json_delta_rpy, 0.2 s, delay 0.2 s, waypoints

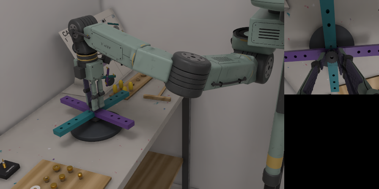R 661 284 98, 0 0 -100, -97 25 0, 32. Camera 37 1022 595, 45 -77 -45, -87 -49 -5

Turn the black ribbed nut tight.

{"arm": {"position": {"x": -0.6, "y": 0.5, "z": 0.5}, "rotation": {"roll": 0.0, "pitch": 0.2, "yaw": -55.8}, "grip": 0.19}}
